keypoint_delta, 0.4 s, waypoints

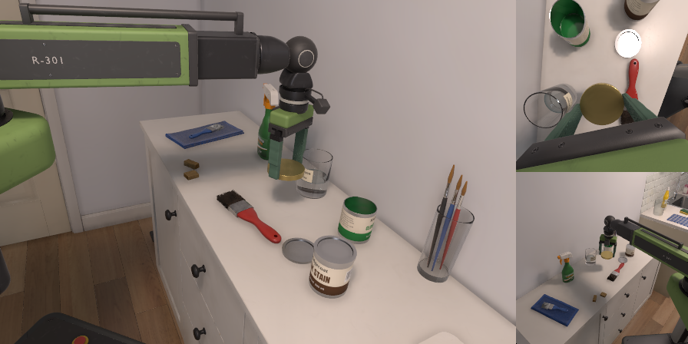R 93 393 761, 0 100 1, -62 0 -79, 88. Camera 515, 3 48 88, 100 -6 0

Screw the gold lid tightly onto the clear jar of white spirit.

R462498529519497473554493475
